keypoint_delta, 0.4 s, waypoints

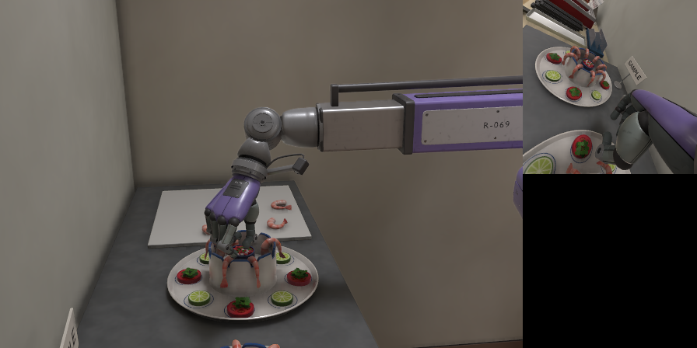R -45 400 766, -1 100 0, -51 -1 -86, 10, tips 18 27 104, 18 68 105, 6 37 86, -8 31 78, -18 32 71. Base. Camera 532, 0 31 95, 100 1 0

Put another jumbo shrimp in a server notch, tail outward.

R524500670513499499491500506t500500500i500500500m500500500r500500500l500500500 B500500500
